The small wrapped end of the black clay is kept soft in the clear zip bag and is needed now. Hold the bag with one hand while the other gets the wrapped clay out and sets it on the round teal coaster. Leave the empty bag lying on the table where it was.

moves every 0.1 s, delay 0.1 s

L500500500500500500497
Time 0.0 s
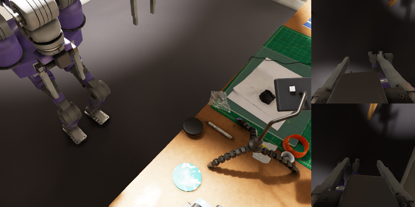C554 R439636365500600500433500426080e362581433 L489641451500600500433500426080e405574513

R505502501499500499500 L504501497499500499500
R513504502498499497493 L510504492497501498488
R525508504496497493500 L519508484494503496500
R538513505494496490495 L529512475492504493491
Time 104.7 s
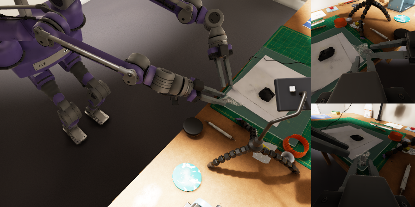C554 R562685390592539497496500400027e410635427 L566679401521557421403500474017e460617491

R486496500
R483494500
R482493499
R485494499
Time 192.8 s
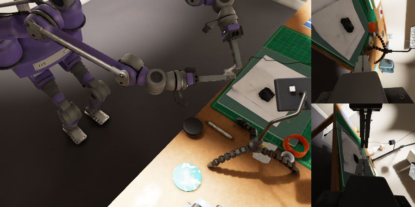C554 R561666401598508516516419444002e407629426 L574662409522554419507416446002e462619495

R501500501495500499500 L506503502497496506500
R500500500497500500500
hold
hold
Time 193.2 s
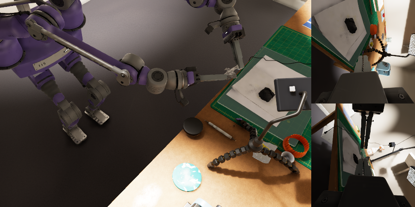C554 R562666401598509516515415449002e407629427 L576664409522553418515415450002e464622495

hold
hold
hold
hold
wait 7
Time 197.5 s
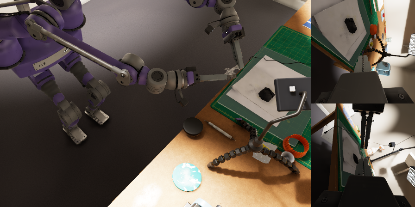C554 R562666401598509516515415449002e407629427 L576663409522553418515415450002e464622495

hold
hold
hold
hold
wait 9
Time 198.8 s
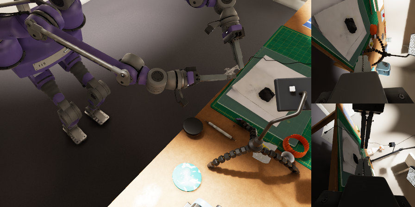C554 R562666401598509516515415449002e407629427 L576663409522553418515415450002e464622495

hold
hold
hold
hold
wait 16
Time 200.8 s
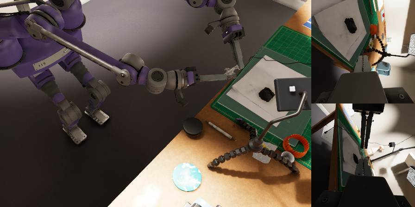C554 R562666401598509516515415449002e407629427 L576663409522553418515415450002e464622495

hold
hold
hold
hold
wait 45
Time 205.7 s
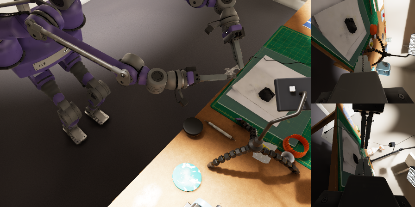C554 R562666401598509516515415449002e407629427 L576663409522553418515415450002e464622495

hold
hold
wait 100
R500501499 L501500500
R500502498500501501500 L501501499
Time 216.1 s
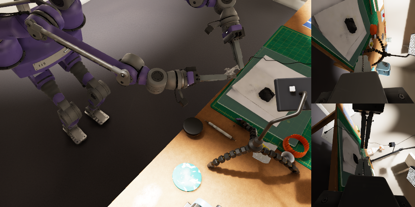C554 R562666401598509516515415449002e407629427 L576663409522553418515415450002e464622495

R500502497 L501502498
R500503497500501502500 L501503497
R501504496500502503500 L501504496
R501506495500502504500 L501505495
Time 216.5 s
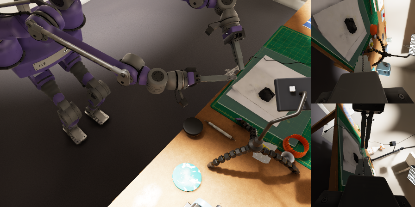C554 R562666401598510515516415449002e408629427 L576664408522553418515415450002e465623495

R501506495500502504500 L500506495
R501507494500503504500 L500507494
R502508495500503505500 L500508494
R502509495501503506500 L500508494
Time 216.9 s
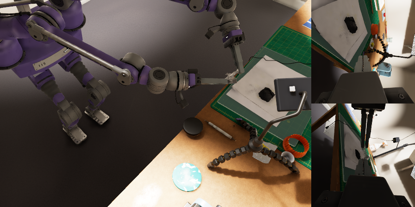C554 R562669398598516511519417448002e408630427 L576667406523553418515415449002e465625494

R501509496501503506500 L499509494
R500509496500503506500 L498509494
R500509496500504506500 L497509494
R499510496500504506500 L497510494
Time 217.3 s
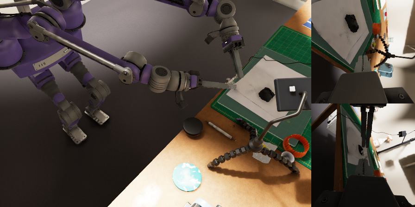C554 R563673396597523508524419447002e408631427 L576670404523553418515415449002e466627493

R499510497500503506500 L497510495
R498509498500503506500 L496509496
R498509498500503506500 L496509497
R498508498500503505500 L496508497
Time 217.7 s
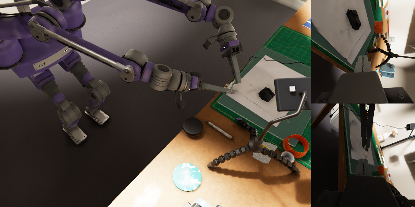C554 R562678395594533502529421445002e409631428 L575675401523553418515415449002e465627492

R499508498500503505500 L497508497
R498507498500503505500 L497507497
R498506498500503504500 L497507497
R499506498501502503500 L497505497
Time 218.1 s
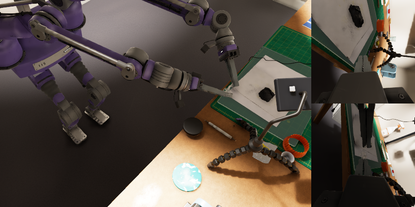C554 R562681394592540498532424444002e409631429 L573678400523553418515415449002e465627491

R499505499501502503500 L498504498
R499504499 L498504498
R499502500499501502500 L499503499
R500502499
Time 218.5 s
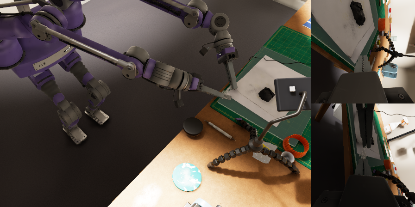C554 R561683393590544496533425442002e409631429 L572680399523553418515415449002e464627490

hold
hold
hold
hold
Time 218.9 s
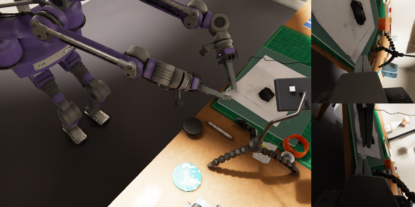C554 R561683393589545495534425443002e409631429 L572681399523553418515415449002e464627490

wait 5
L498501500
L496502501
L493502502
L491502504
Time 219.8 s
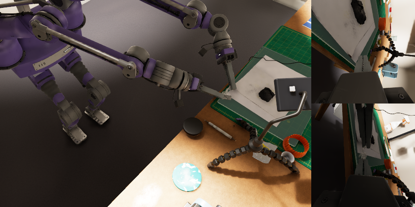C554 R561683393589545495534425443002e409631429 L571681399523553418515415449002e464625490

L490503504
L490503504
R500500500 L489502503
L489502502
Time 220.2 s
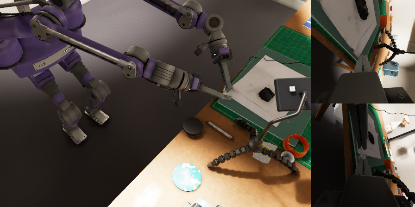C554 R561684393589545495534425443002e409631429 L567682401523553418515415450002e461620491

L490502500
L491501499
L491501499
L491501500
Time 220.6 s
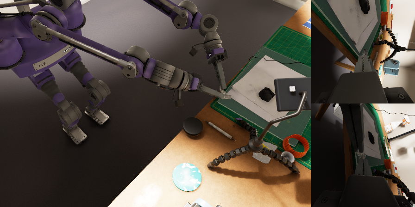C554 R561684393589545495534425443002e409631429 L563683401523553418515415450002e459615491

L491501500
L492501500
L493501499
L495500499
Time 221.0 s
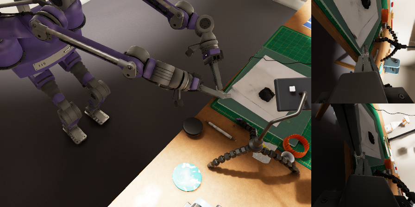C554 R561684393589545495534425443002e409631429 L560683401523553418515415450002e457613491

L496500499
hold
hold
hold
